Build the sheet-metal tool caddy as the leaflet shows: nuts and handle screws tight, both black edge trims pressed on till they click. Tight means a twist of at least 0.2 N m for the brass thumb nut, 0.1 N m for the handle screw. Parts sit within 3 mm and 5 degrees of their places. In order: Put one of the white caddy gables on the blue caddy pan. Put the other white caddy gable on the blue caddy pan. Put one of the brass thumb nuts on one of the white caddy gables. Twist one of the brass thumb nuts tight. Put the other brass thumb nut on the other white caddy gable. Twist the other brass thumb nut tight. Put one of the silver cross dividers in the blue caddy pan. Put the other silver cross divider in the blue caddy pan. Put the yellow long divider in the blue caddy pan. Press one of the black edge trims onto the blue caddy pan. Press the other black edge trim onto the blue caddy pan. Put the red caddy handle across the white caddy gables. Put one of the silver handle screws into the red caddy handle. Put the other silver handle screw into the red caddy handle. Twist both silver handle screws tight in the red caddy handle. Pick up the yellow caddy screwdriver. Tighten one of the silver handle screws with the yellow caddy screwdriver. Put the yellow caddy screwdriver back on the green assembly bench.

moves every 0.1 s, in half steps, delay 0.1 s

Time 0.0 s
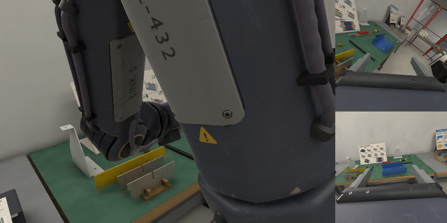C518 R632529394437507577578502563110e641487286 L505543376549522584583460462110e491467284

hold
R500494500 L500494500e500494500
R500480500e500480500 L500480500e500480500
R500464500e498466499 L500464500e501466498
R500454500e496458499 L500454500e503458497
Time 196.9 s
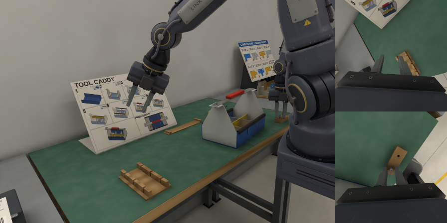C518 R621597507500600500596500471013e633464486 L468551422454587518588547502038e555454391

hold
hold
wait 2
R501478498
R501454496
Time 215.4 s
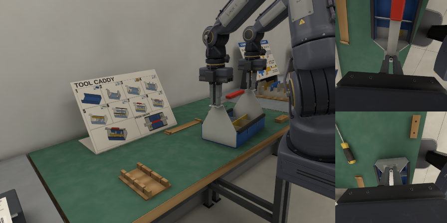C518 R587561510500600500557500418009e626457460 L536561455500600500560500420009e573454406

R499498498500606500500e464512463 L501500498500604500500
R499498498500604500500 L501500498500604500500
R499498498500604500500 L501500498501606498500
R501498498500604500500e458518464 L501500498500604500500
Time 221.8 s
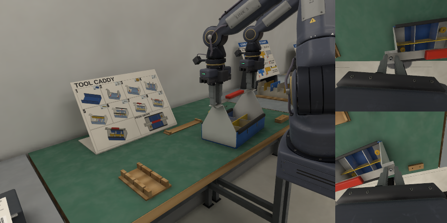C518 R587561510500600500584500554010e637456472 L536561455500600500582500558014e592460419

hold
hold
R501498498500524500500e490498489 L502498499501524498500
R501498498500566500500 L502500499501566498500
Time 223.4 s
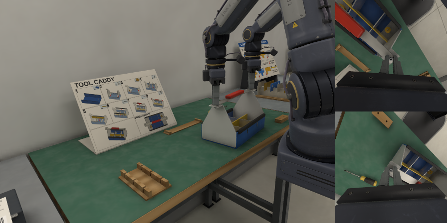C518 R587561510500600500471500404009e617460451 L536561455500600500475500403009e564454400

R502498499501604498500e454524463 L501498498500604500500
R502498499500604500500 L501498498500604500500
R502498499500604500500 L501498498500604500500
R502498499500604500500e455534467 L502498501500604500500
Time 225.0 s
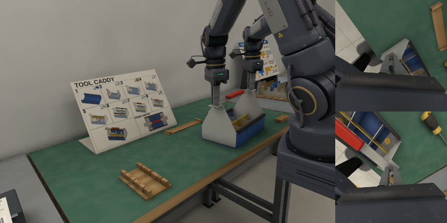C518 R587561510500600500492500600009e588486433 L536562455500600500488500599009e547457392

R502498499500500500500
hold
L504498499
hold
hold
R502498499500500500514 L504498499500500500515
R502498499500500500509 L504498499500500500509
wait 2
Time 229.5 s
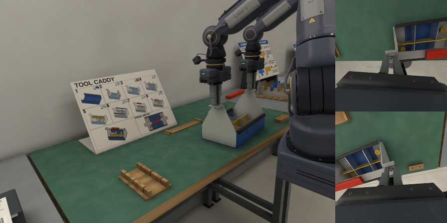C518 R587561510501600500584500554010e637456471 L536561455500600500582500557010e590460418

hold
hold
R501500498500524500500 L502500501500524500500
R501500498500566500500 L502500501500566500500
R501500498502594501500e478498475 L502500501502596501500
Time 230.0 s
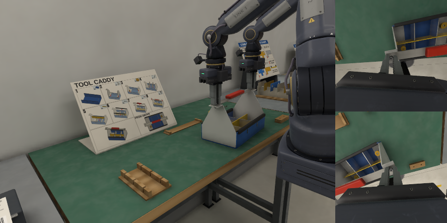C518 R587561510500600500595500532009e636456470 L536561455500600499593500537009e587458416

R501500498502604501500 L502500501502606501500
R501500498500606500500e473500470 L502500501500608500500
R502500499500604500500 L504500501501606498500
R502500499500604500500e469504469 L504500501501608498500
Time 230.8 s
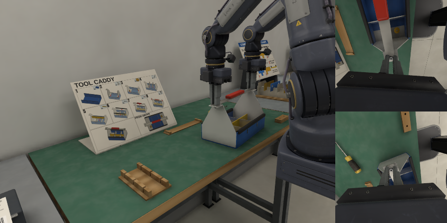C518 R586561510500600500530500405009e623457457 L536561455499600500535500406009e569454403

R502500499500604500500 L504500499501606498500
R502500499500604500500e457518466 L504500499501606498500
R502500499500606500500 L504500499500608500500
R502500499500604500500 L504500499500608500500
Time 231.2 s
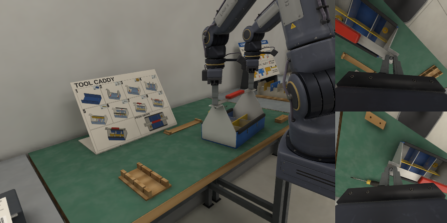C518 R586561510500600500452500412009e615461449 L536561455499600500458500409009e562454399

R502500499500604500500e454528465 L505500497500608500500
R502500499500606500500 L505500497500608500500
R503500497500604500500 L505498497498606499500
R503500497500604500500e456536472 L505498497498606499500
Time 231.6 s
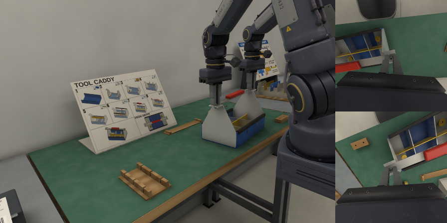C518 R587561510500600500404500473009e605467442 L536561455499600500405500468009e556455396

R502498499500604500500 L502498499500606500500
R501498498500604500500 L502498499500606500500
R501500498500606500500e458544478 L502498499500608500500e485504496
R501498498500604500500 L502498499500604500500
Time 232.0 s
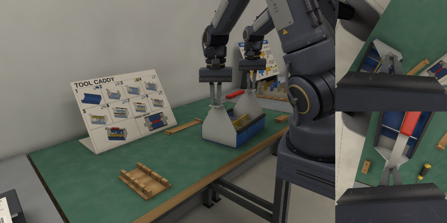C518 R587561510500600500414500550009e596475437 L536561455500600500411500546009e552456394

R501498498500604500500e463544484 L502498499500604500500
R501498498500606500500 L501498498500606500500
R501498498500604500500 L501498498500606500500
R501498498500582500500e475534491 L502498499500582500500
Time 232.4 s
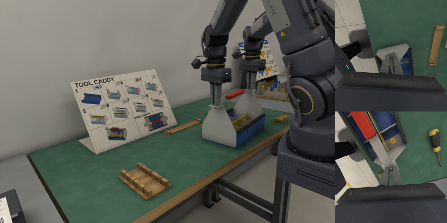C518 R587561509500600500476500597009e589484433 L536561455500600500472500596009e548457392

R502498499500538500500 L502498501500538500500
R502498499
hold
hold
R502498499500500500514 L502498501502500501515
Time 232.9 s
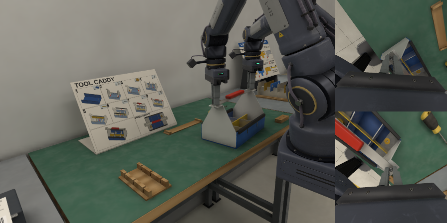C518 R587561509500600500493500600009e587486433 L536561455500600500488500599009e547457392

R502498499500500500509 L502498501502500501509
hold
hold
hold
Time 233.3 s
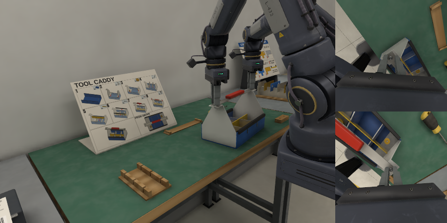C518 R587561509500600500493500600022e587486433 L536561455500600500488500599018e547457392

hold
hold
hold
R502500501499476502500 L502498499499476502500
R502500499500434500500 L502498499499432502500
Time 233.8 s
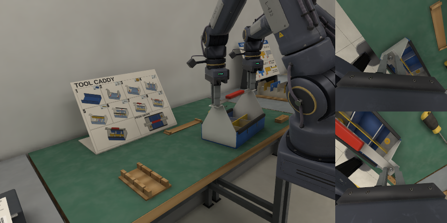C518 R586561510500600500485500599018e588485433 L536561455500600500481500598018e547457392

R504498499500406500500e524466511 L502498499500404500500
R502498499500396500500 L502500499501398498500
R502498499500392500500 L502500499500394500500
R501498498500394500500e534460519 L502498499500394500500
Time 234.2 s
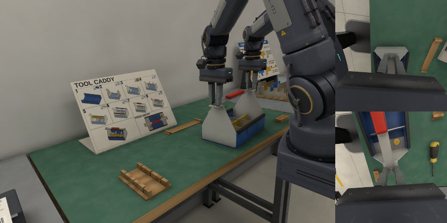C518 R587561509500600500422500562018e595476436 L536561455500600500419500559018e551456394

R502498501500394500500 L502498499500394500500
R502498501500396500500e535466524 L502498501500396500500
R502498499500396500500 L502498501500394500500
R502498499500396500500 L502498499500394500500e525496515
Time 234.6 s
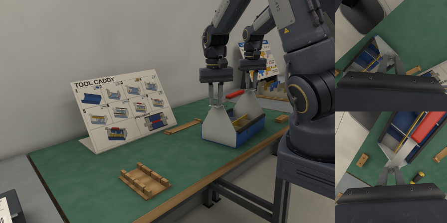C518 R587561509500600500401500487018e603468441 L536561455500600500401500483018e555455396

R502498499500394500500 L502500499500394500500
R502500499500396500500e537474531 L502500499500398500500
R502500499500396500500 L501498498500396500500
R501498498500396500500e537478533 L501498498500396500500
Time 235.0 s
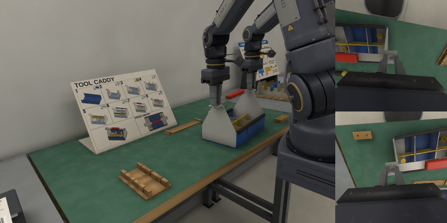C518 R587561509500600500440500420018e613462448 L536561455500600500444500417018e561454398

R502498499500394500500 L502498499500394500500
R502498501500396500500 L502500499500394500500
R502498501500394500500e536486535 L502500499500394500500
R501498498500396500500 L502498501500396500500e537502524
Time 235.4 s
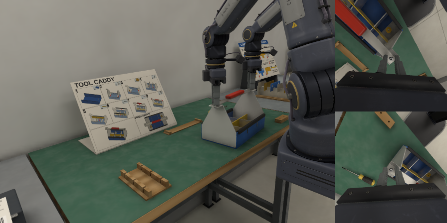C518 R587561510500600500516500401018e621458455 L536561455500600500521500402018e567454402

R501500496500396500500 L501498498500396500500
R502498499500394500500 L502498499500394500500
R502498499500394500500e529494533 L502500499500394500500
R501498498500394500500 L501500498499392502500
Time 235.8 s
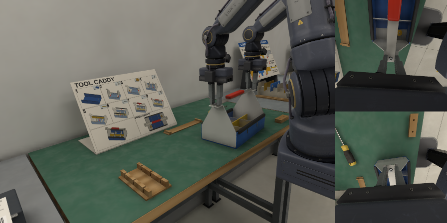C518 R587561509500600500582500443018e629456462 L536561455500600500584500446018e575454407

R501500498500394500500 L501498498499394502500
R502498499499394502500e526500528 L502498499502396501500
R502498499499394502500 L501498498502394501500
R501498498500396500500 L501500498500394500500
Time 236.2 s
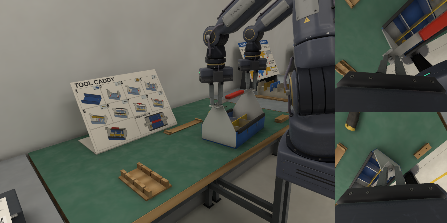C518 R587561509500600500598500520018e635456469 L536561455500600500597500524018e585457414

R501498498500420500482 L501500498500420500482
R501500498500460500500 L501500498500462500500
hold
hold
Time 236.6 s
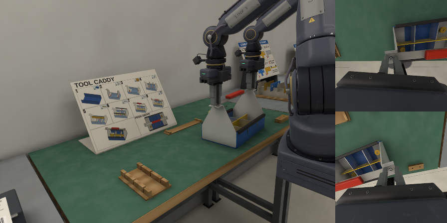C518 R587561510500600500584500554010e637456472 L536561455500600500582500558009e590459418

R501498498 L502498499
hold
R501498498500524500500 L502498499500524500500
R501498498500568500500e483498479 L502498499500566500500
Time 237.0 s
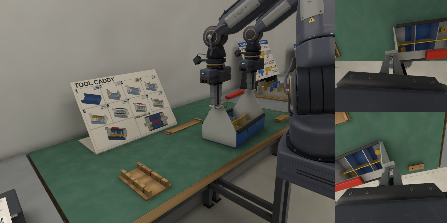C518 R587561510500600500588500548009e637456471 L536561455500600500586500551009e589459417

R501498498502596501500 L502498499501596498500
R501498498502604501500 L502498499501606498500
R502498499500604500500e474500472 L502498499500606500500
R502498499500604500500 L502498499500604500500
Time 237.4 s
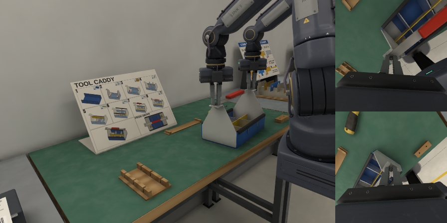C518 R587561510500600500596500473009e632456465 L536561455500600499597500478009e580455410

R502498499500602500500 L502498499501604498500
R502498499500604500500e465506468 L502498499501606498500
R502498499500606500500 L502498499500606500500
R502498499500606500500 L502498499500604500500
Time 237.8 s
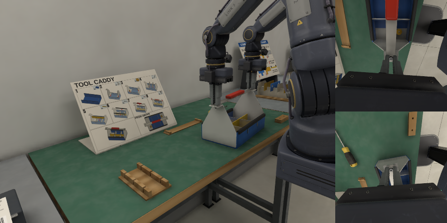C518 R587561510500600500548500412009e625457459 L536561455500600500552500414009e570454404

R502498499500604500500e460512464 L502498499501604498500
R502498499501606498500 L502498499501606498500
R502498499501606498500 L502498499500606500500
R502498499500606500500e458520464 L502498499500606500500
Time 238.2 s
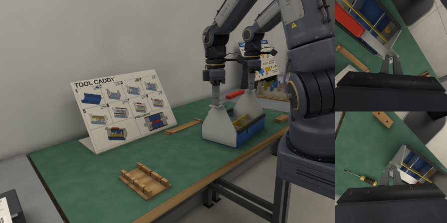C518 R587561510500600500471500404009e617460451 L536561455500600500476500403009e563454400

R502498499500606500500 L502498499500606500500
R503498497500606500500 L502498499500606500500
R501498498500606500500e454532465 L502498501500606500500
R501498498500606500500 L502498501500606500500
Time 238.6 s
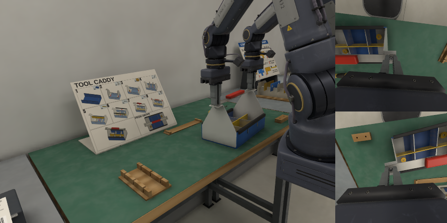C518 R587562510500600500412500453009e607465444 L536561455500600500414500449009e557455397

R501498498500606500500 L502498501500608500500
R501498498500606500500e458538472 L502498499500608500500
R501498498500606500500 L502498499502606501500
R501498498500608500500e459542476 L502498499500606500500
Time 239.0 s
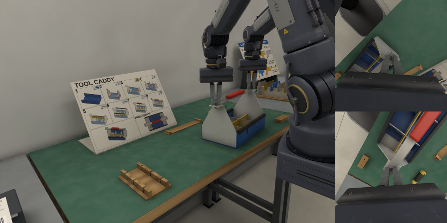C518 R587561509501600500405501531010e598473438 L536561455500600500404500527009e552456394

R500498500500606500500 L502500499500606500500
R500498500502604501500e465542484 L502500499500606500500
R502500501502606501500 L502500499500606500500
R502500501502608501500e468544487 L502500499500606500500e488504497
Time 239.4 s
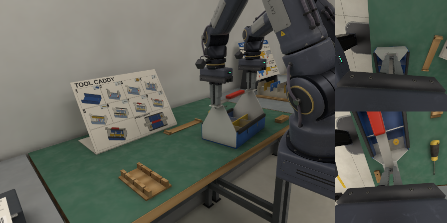C518 R586561509500600500456500590009e591482434 L536561455500600500452500588009e548457393

R502500501500582500500 L501500498500582500500
R502500499499540502500 L501500498500540500500
hold
R504500499
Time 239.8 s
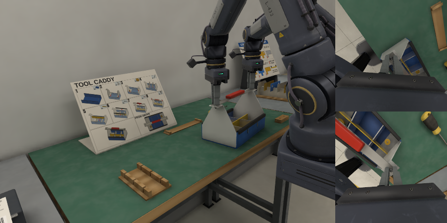C518 R586561509500600500492500600009e588486433 L536561455501600500488500599009e547457392

hold
R504500499501500498515 L502500499499500502514
R504500499501500498511 L502500499499500502510
hold
hold
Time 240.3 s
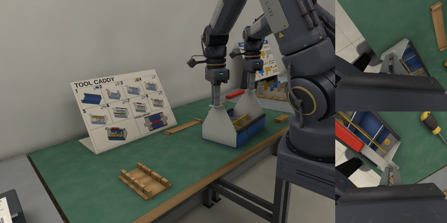C518 R586561509500600500493500600009e588486433 L536561455500600500488500599013e547457392

L502498501
hold
hold
hold
R502494499 L502494499
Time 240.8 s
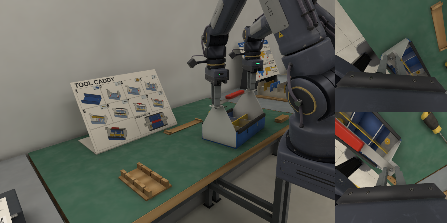C518 R587561509500600500492500600020e588486433 L536561455500600500488500599019e547457392

R502472499 L502472499
R500450500500496500540e510488494 L495450495
R492448498503480497540 L463452476502490507500
R486456498506462493540 L425464455505478514500
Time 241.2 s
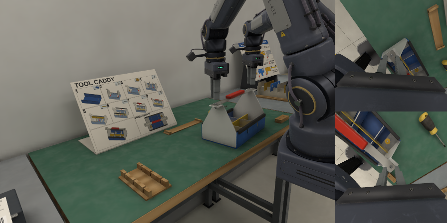C518 R586553509501600501486499599020e590484431 L532554453498600501485499599019e549456386

R480470499509450490540 L402480441504472516500
R477482502509442488528 L395490435506470518500
R475494508508440486500e498504491 L395496435507470519500
R476500514508440486500e492508500 L393494434507468519500
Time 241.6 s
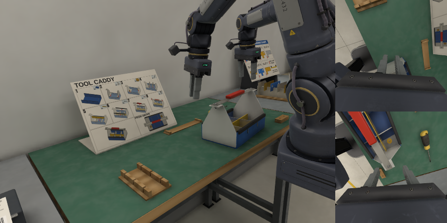C518 R581549510509599510446496584062e591482428 L510551440485599504464491593019e550455377

R474506520507440483500 L391494436509468519500
R477510523507442481500 L395494437509470519500
R477512525505442481500 L391496434512470518500
R479512525503442480500 L395496437512472518500
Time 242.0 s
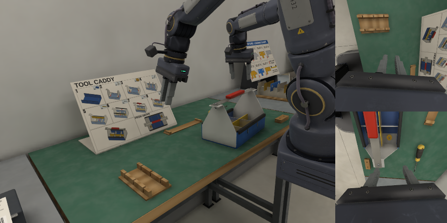C518 R575551515516597519415504552062e590484430 L485550426471596506445478581019e549455373

R481514524502442478500e488514513 L395496437514472518500
R481516524500444475500e486518513 L397498437514472518500
R481518524500444475500e486518515 L399500438514472518500
R481518526500442475500 L405502444514474516500
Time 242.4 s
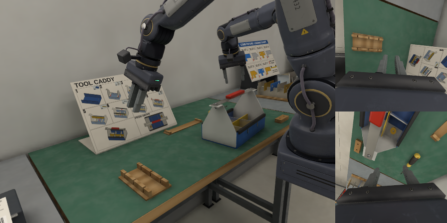C518 R570555521523593528403521511062e587487433 L461550413458590508433463565019e545457374

R483518524499444473500 L427502456513480512500
R483520524498446470500 L449502468510486509500
R486522523496448468500 L475500485
R486522523494446467500
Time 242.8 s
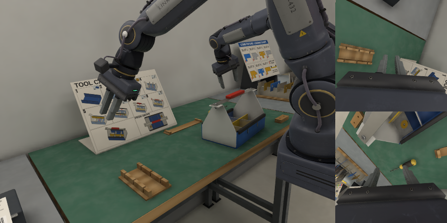C518 R566559526530588537414542471062e584490437 L449551405452587510429455554019e540460375

R485520525494446467500e483526516 L502498501499500502500
R486520523493448465500
R488524522493450463500
R487524524493452465500
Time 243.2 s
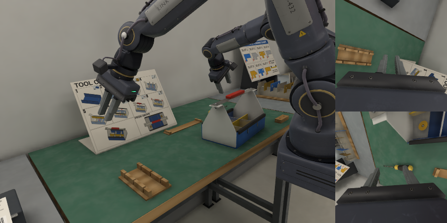C518 R562564531537581546446558439062e581496441 L448551405451587510430454554019e540460375

R487522524489452462500
R488524522490452460500
R488524522490454460500
R488524522488456460500e485538519
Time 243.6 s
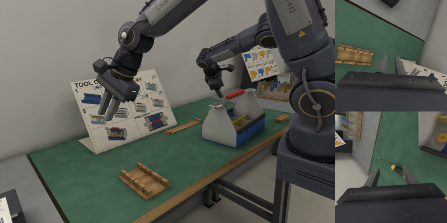C518 R559570537542573553490562422062e578502446 L449551406451587510430454554019e540460375

R490524520487458457500
R490524520487458457500
R489526520485460455500
R490526520485462455500
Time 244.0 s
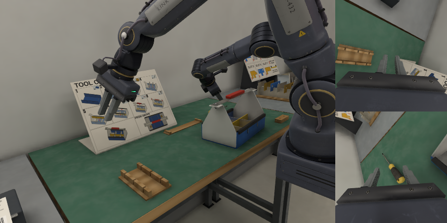C518 R556576541548565559535548420062e576510450 L449551406451587510430454554019e540459375

R490526520483462454500
R490524520483464454500
R491524518485466455500
R491524516485470457500
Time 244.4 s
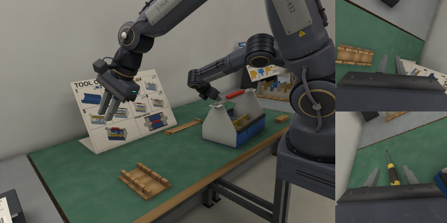C518 R553581546552555565568519429062e574519456 L449551406451587510430454554019e540459375

R494518513487476465500
R497512510492484477500
R500504506497492489500
R501500502
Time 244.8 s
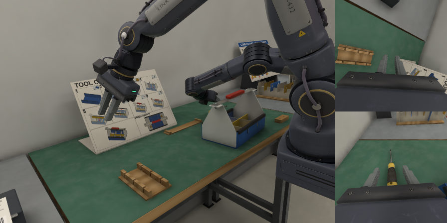C518 R552585548553550568579500438062e574524459 L449551406451587510430454554019e540459375

R502498499500500500500
hold
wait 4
L504496501
L503496503
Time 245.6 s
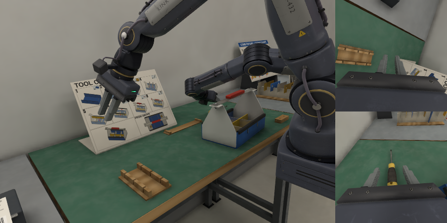C518 R552584548553550568579500438062e574524459 L449551406451587510430454554019e540459375

hold
hold
L504498499
R504502501500500500492
R505520503
